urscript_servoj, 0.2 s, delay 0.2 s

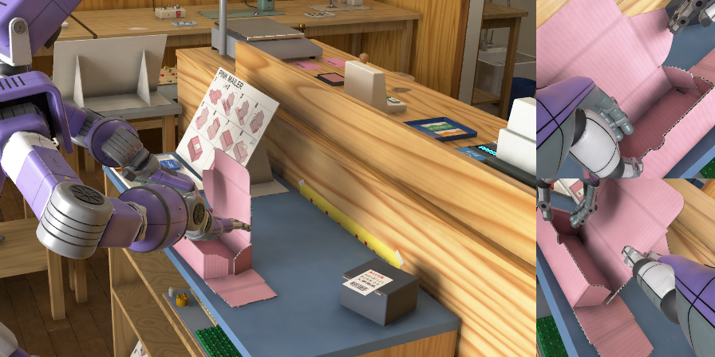R joints 34 84 -33 125 66 -25 5, 425 -246 892, 16 13 -98, 77 60 21, 30, tips 56 104 74, 27 143 97, 4 153 102, -17 145 98. L joints 79 24 -80 124 14 -93 75, 433 -35 893, 13 -3 -99, -97 21 -14, 30, tips 15 -24 124, 21 -69 125, 4 -69 126, -12 -70 122. Torso joints 434. Base. Camera -124 -1613 1670, 41 83 -37, 90 -43 3
servoj([0.5909, 1.4618, -0.5763, 2.1821, 1.1510, -0.4354, 0.0955]) # right
rq_move(176) # right
set_thumb([0.056, 0.104, 0.074]) # right
set_index([0.027, 0.143, 0.097]) # right
set_middle([0.004, 0.153, 0.102]) # right
set_ring([-0.017, 0.145, 0.098]) # right
servoj([1.3737, 0.4163, -1.4031, 2.1703, 0.2428, -1.6284, 1.3096]) # left
rq_move(175) # left
set_thumb([0.015, -0.024, 0.124]) # left
set_index([0.021, -0.069, 0.125]) # left
set_middle([0.004, -0.069, 0.126]) # left
set_ring([-0.012, -0.070, 0.122]) # left
set_torso([0.434])
set_base([0.000, 0.000, 0.0000])

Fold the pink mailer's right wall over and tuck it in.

servoj([0.5755, 1.4273, -0.5514, 2.2076, 0.9890, -0.4802, 0.2644]) # right
set_middle([0.005, 0.152, 0.102]) # right
servoj([1.3177, 0.3809, -1.4660, 2.0925, 0.1351, -1.6219, 1.3926]) # left
set_index([0.021, -0.070, 0.126]) # left
set_middle([0.004, -0.070, 0.126]) # left
